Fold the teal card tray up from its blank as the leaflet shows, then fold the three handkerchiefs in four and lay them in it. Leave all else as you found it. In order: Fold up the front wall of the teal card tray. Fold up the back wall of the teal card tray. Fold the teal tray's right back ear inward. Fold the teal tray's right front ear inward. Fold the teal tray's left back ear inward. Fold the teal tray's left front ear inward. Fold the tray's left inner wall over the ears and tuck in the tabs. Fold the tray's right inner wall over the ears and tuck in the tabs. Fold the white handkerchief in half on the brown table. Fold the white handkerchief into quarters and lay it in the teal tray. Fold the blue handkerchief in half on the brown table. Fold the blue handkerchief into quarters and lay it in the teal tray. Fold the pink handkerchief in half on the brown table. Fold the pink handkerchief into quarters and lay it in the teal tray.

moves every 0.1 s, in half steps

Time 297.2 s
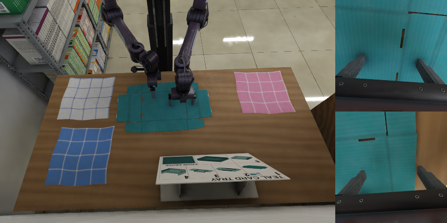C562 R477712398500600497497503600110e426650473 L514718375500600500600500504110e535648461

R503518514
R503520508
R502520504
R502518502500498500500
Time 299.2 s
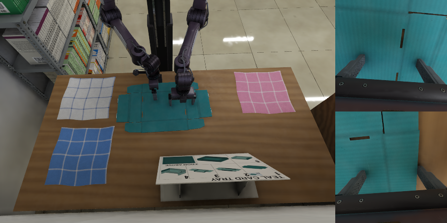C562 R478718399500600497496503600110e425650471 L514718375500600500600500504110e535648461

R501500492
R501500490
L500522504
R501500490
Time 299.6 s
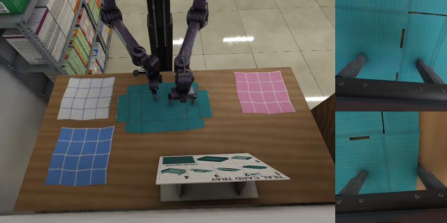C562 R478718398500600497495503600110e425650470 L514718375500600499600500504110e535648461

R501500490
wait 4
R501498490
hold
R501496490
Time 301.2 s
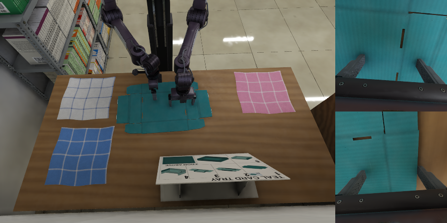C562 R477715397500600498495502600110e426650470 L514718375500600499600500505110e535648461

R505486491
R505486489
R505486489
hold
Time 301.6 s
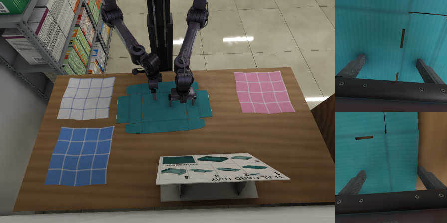C562 R477714397499600497495503600110e427650470 L514718375500600499600500505110e535648461

hold
hold
R505490491
R505486489 L501524510
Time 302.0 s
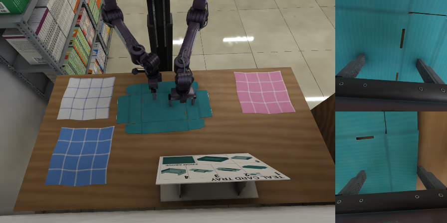C562 R477713397499600497495503600110e427650470 L514718375500600499600500505110e535648461

R505484487
R505482485
R504480482
R504480480
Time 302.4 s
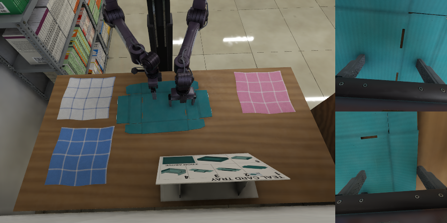C562 R477710395499600498495502600110e429650470 L514718375500600499600500505110e535648461

R504482480
R506482477
R506484477
R506486475
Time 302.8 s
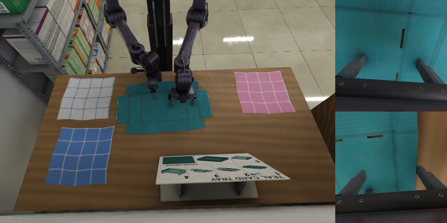C562 R478707392499600498495502600110e431650469 L514718375500600499600500505110e535648460

R506488475
R504490476
R504492476
R504494478
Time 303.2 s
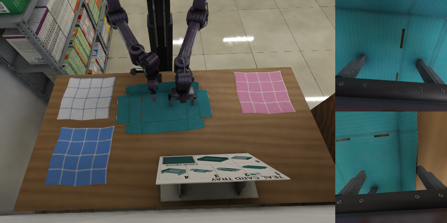C562 R478704389500600498495502600110e433650466 L514718375500600499600500505110e535648460

R502498484
hold
hold
hold
R501500488
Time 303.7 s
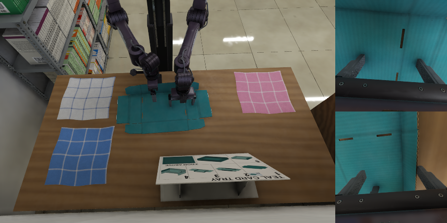C562 R478704388500600498495502600110e434650465 L514718375500600499600500505110e535648460

R502500482
R502500478
R502500476
R502502476
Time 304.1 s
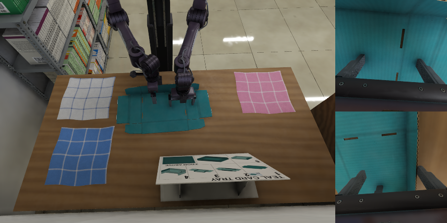C562 R478704384500600498496502600110e435649462 L514718375500600499600500505110e535648460

R502504476
R502504476
R500504476
R500502478
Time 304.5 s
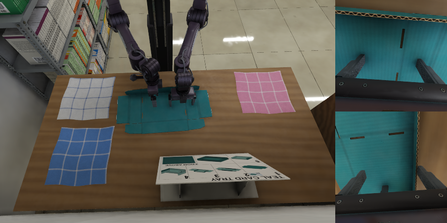C562 R479704379500600498496502600110e436649458 L514718375500600499600500505110e535648460

R500502482
R499502488
hold
hold
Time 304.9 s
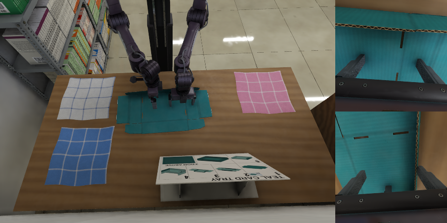C562 R479705377500600497496503600110e436648457 L514718375500600499600500505110e535648461

R499498506
R498496516
R498496524
R499498528
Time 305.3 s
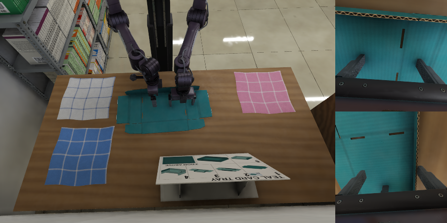C562 R479704381500600497496503600110e435649460 L514718375500600499600500505110e535648461

R499500528
R498500526
R500500520
R500502516
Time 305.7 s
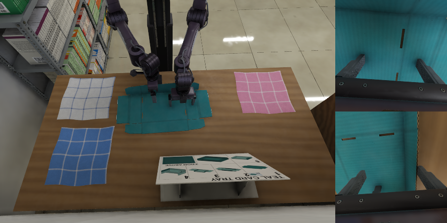C562 R478704386500600497496503600110e433650465 L514718375500600499600500505110e535648461

hold
hold
hold
R501502508
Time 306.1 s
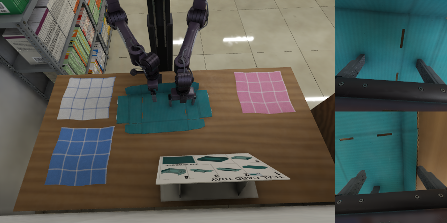C562 R478704387500600496496504600110e433650466 L514718375500600499600500505110e535648461

R499506514
R500510518 L501522510
R500512516
R500512516
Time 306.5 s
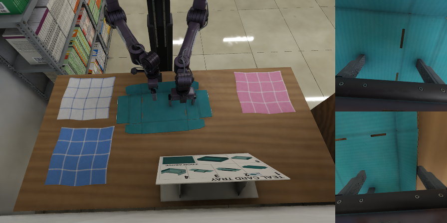C562 R478706391500600497496503600110e431650468 L514718375500600499600500505110e535648461

R499512514
R499506508
hold
R500500500
hold
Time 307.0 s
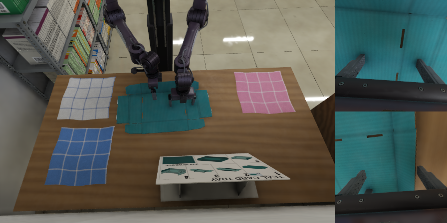C562 R478708393500600497496503600110e430650469 L514718375500600499600500505110e535648461

hold
R501498490500502500500
R502496480
R502492476
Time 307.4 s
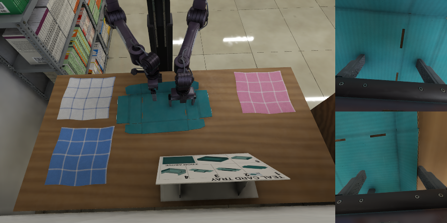C562 R478707390500600497497503600110e431650468 L514718375500600499600500505110e535648461

R502490474
R501492472
R502494474
R502496474
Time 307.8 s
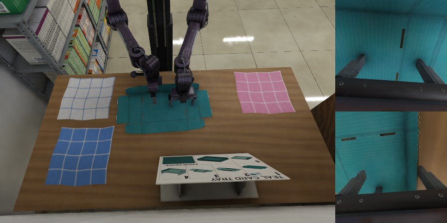C562 R478705384500600497497503600110e434649463 L514718375500600499600500505110e535648461

R501498472
R501500472
R502502474
R500506474
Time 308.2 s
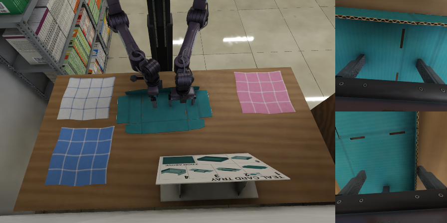C562 R479705379500600497497503600110e436649459 L514718375500600499600500505110e535648461

R500508474
hold
R499502494
hold
hold
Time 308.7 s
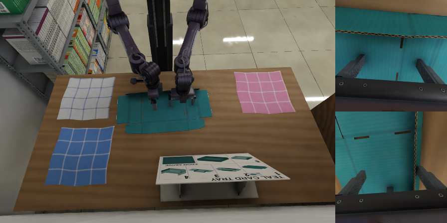C562 R479706376500600497497503600110e436648456 L514718375500600499600500505110e535648461

R499502494
R499504490
R499506488
R499506488
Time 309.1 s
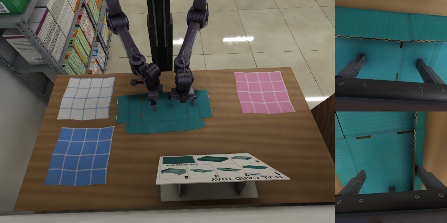C562 R479707375500600497497503600110e436648454 L514718375500600499600500505110e535648461

R499508490
R499508490
R499508490
R499510490
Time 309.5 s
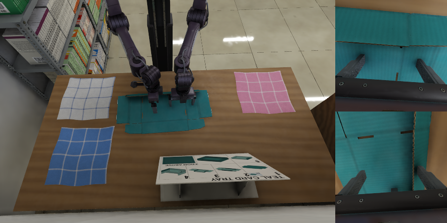C562 R479708373500600497497503600110e436647452 L514718375500600499600500505110e535648461

R499510490
R499510490
R499512490
R497512490 L501524510
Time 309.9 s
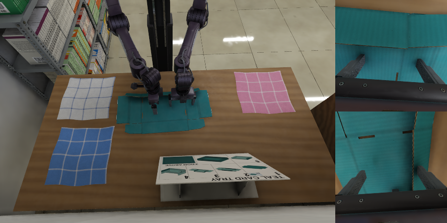C562 R479710372500600499497501600110e437647451 L514718375500600499600500505110e535648461

R497512490
hold
R497510492
hold
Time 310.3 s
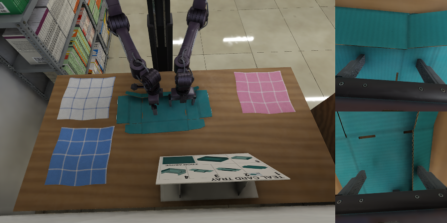C562 R479710372500600499496501600110e437647450 L514718375500600499600500505110e535648460

hold
hold
hold
hold
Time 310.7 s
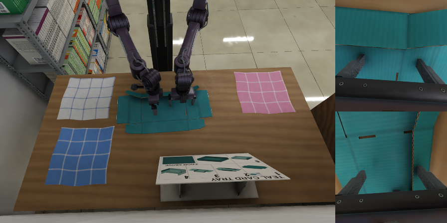C562 R479710371500600499496501600110e437647450 L514718375500600499600500505110e535648460

hold
R498498500
R497490508
R498484516
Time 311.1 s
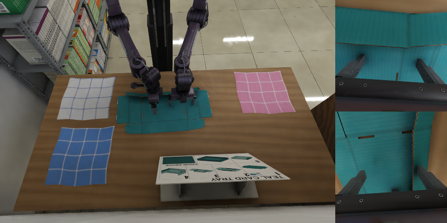C562 R479709373500600498497502600110e437647451 L514718375500600499600500505110e535648460

R496480524
R497482530
R497486534
R497490534 L501522510
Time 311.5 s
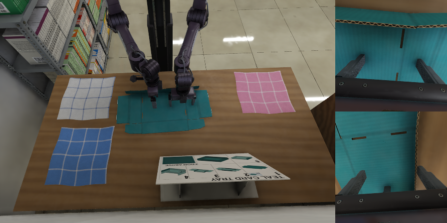C562 R479705380500600497497503600110e436649458 L514718375500600499600500505110e535648461

R499494532
R499498532
R499504532
R500504520
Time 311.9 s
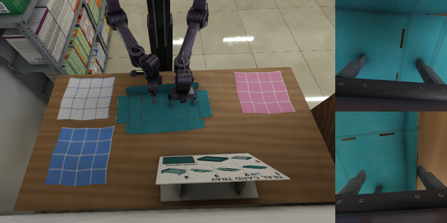C562 R478705386500600496497504600110e433650464 L514718375500600499600500505110e535648461

hold
hold
hold
R501502508
R500504516
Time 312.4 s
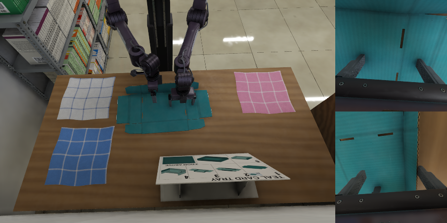C562 R478705387500600497497503600110e433650465 L514718375500600499600500505110e535648461

R498506518
R500506516
R501504510
hold
